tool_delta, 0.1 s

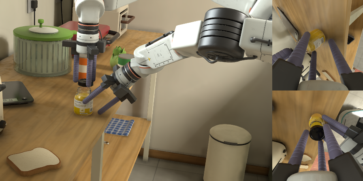R -124 456 1380, 0 100 0, 61 0 79, 49. L -97 529 1380, -69 71 17, 69 71 -17, 61. Camera 573, 3 33 94, 100 -8 0

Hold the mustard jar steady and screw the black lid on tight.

R503504509499500500497 L499500501500500500496
